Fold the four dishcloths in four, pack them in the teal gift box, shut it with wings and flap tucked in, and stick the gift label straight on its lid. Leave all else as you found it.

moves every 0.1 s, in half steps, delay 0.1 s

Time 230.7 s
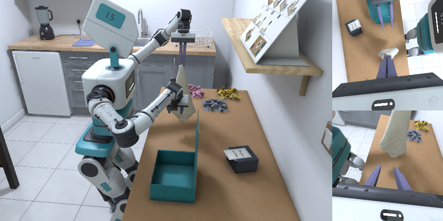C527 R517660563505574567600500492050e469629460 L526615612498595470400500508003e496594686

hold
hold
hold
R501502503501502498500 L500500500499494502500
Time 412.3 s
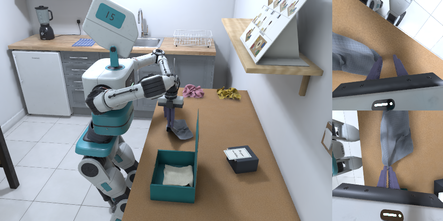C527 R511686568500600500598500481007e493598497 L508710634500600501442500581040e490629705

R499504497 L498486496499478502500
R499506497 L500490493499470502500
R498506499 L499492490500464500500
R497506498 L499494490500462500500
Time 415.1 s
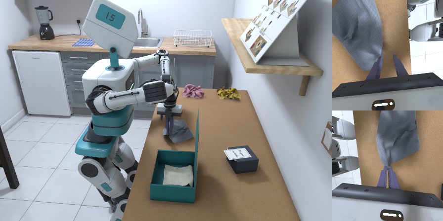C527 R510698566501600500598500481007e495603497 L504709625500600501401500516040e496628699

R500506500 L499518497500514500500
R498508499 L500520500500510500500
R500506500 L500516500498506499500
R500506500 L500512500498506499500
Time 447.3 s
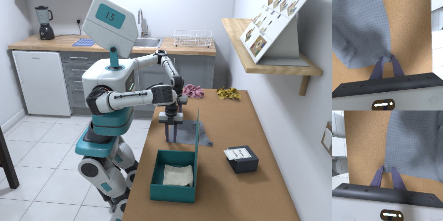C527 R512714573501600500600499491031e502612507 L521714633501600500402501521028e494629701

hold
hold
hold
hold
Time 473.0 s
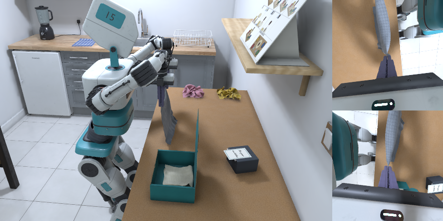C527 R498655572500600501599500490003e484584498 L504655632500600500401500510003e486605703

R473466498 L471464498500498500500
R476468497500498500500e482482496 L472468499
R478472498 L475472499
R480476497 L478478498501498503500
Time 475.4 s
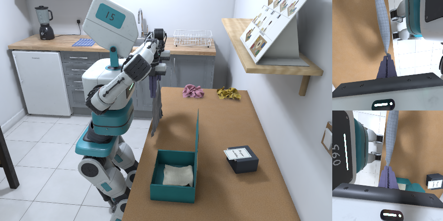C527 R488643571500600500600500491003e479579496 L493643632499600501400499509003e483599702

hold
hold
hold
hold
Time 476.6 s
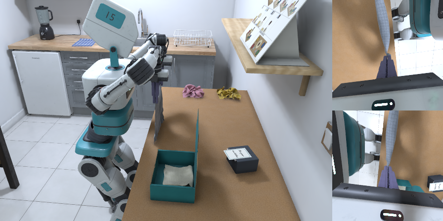C527 R492652571500600500600500491003e482582496 L496652631499600500400499508003e484602703

R533528497e512512500 L533528497
R538528495e512512500 L538528495499500497500
R543528496e513516501 L542528497
R544530497e517520503 L544530497
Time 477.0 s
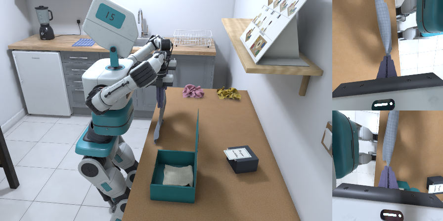C527 R498658570500600500600500491003e485585496 L503658631499600501400499509003e487605702

R546532498e517520503 L547532496
R547532496 L547532496
R550534495 L549534497
R551536496 L551534496
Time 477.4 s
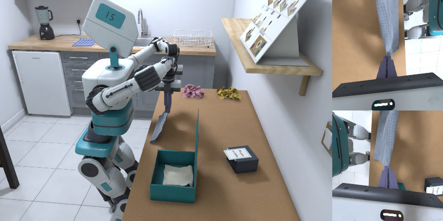C527 R508665569500600500600500491003e488590497 L513665630500600500400500509003e490608700

R551536496 L554534496
R553534495 L553534495
R553532495e514518511 L551534494
R551532496 L550532495
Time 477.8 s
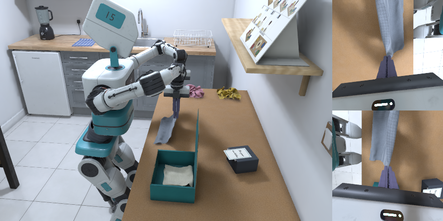C527 R520673568500600500600500491003e493596499 L525673629500600500400500509003e495612697

R549532497 L551532496
R550532495 L551532496e517506480
R553532495 L551532496
R554532496 L553530495
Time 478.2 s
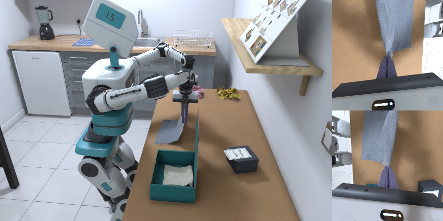C527 R531680568500600500600500491003e496601502 L536680628499600500400499509003e499615693

R551530496e515520518 L553530495
R549530497 L550530495
R545526495 L544526497
R540524496 L539524498
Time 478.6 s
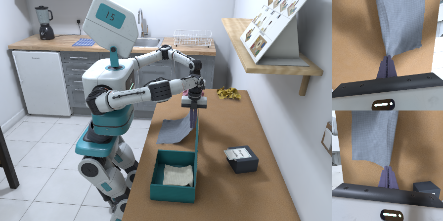C527 R542687567500600500600500491003e500607506 L547687627500600500400500509003e504618688

R530516497 L530516497
R520510498 L520512498
R510506499 L510504499
hold
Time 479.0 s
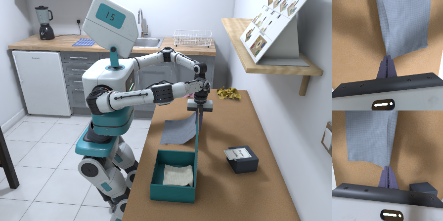C527 R549691566500600500600500491003e502611509 L554691626500600500400500509003e506620684

L500500500
hold
R500498500
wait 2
R493498500 L493498500
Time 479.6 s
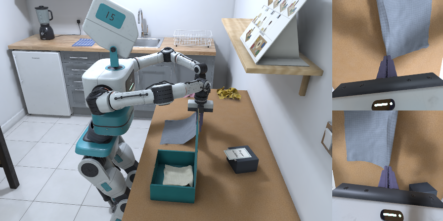C527 R550691566500600500600500491003e502611509 L555691626500600500400500509003e506620684

R487496499 L487496499
R481494500 L481494500
R477494500 L477494500
R472496499e493486489 L474494500
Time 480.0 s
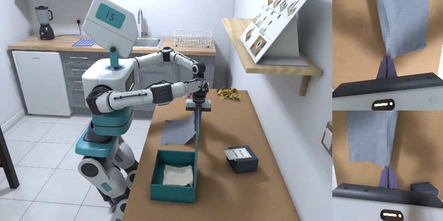C527 R546690566500600500600500491003e501610507 L551690626501600500400501509003e505620685

R472496499e493486489 L472496499
R471498501e493490489 L471498498
R469500500e494494487 L471500501
R471500498e494494487 L469500500
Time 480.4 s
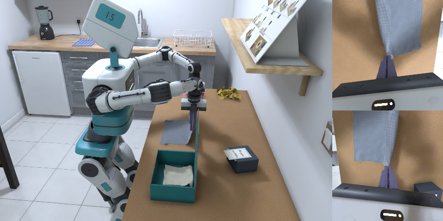C527 R540690566501600500600500491003e500607504 L545690626501600500400501509003e504619688

R469500500e493490489 L468500499
R467502501 L467500501501500503500
R464502501 L466502502
R461504502 L461504502
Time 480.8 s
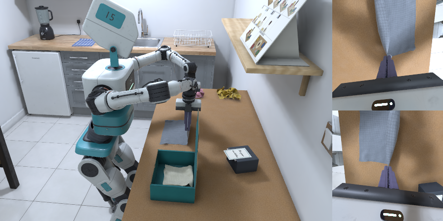C527 R533690566500600500600500491003e498606502 L538689626500600500400500509003e502619691

R457508502 L457510502e486498519
R455516501 L454516502e486500519
R452522501 L452522501e488504516
R453526504 L454526502
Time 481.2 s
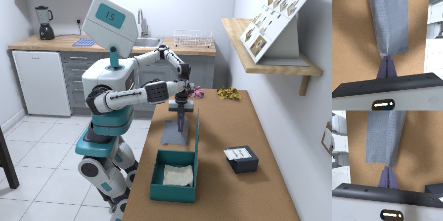C527 R524692566501600500600499491003e497605499 L529692627500600500400500509003e499619695

R456528503 L456528503
R458530503 L458530503
R461530502e502502504 L461530502
R465532504 L465532504
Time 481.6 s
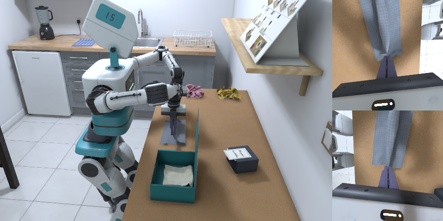C527 R514699567500600500600500491003e497606498 L519698627500600501400500509003e497621698

R467532503 L467534503
R470532503 L470532503
R475530503 L476530501
R478530501 L480530502
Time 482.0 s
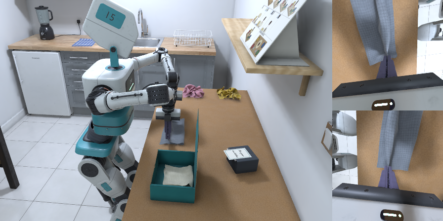C527 R507706568500600500600500491003e498607499 L512705628500600500400500509003e495625700

R483528501 L483528501
R487524502 L486522501
R490518501 L490518501
L494510501
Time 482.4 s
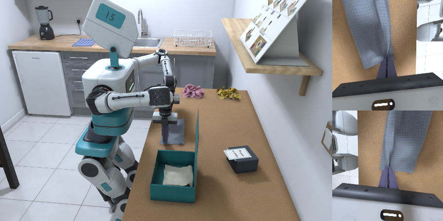C527 R504711568500600500600500491003e499610500 L509711628499600500400499509003e495628700

hold
R500500500
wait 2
L500502504
R498500499 L499502509
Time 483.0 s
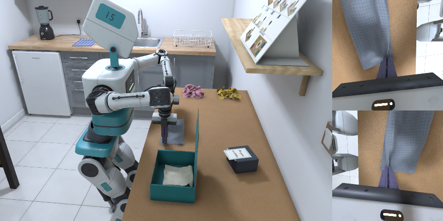C527 R503712568500600500600500491003e499611500 L508712628499600500400499509003e495628700

R497502501 L498500511
R494502501500500500510 L496500507500500500510
R490500501 L492502505
R488500500500500500522 L489502503500498500522
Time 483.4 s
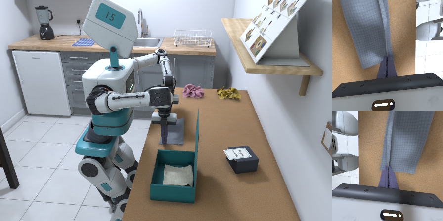C527 R502712568500600501600500491003e499611500 L508712630500600500400500509003e494628702

R488500500 L486502503
R487500502e500490504 L486500501
R487500502 L488500500
R490500501 L490500501
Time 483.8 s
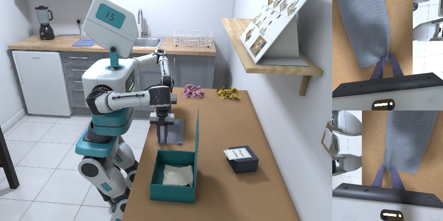C527 R500712568500600501600500491025e499610501 L505712630500600500400500508025e493629703

R494500501 L493500500
R494498501 L496498500
R496486500 L497486501
R497470501 L497470501e496480502
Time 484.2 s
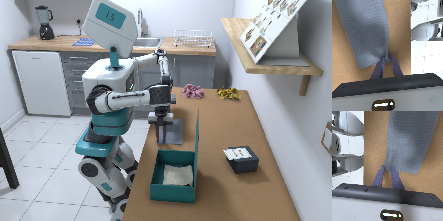C527 R498712568500600501600500491025e499610501 L503712630500600500400500508025e492629703

R497462501 L497462501
R500462500500498500506 L496462500500500500506
R510472504500492500500 L495472497500494500500
R520486505499486502513 L493486493500488500513
